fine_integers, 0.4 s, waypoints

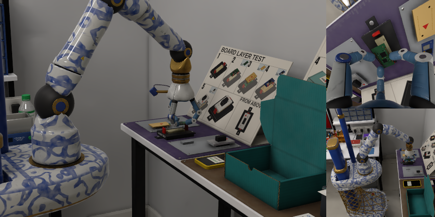R 513 22 42, 2 2 -100, 91 42 2, 35, tips 0 -22 132, 25 15 133, -21 12 132. Camera -503 -1417 558, 53 81 -25, 84 -55 1
51302,2198,4230,16822,26432,362,3461,0,-2205,13204,2532,1518,13258,-2113,1208,13160

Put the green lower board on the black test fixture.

50813,3071,3780,16860,26500,447,3064,0,-2119,13148,2214,1268,13087,-2033,1262,13152
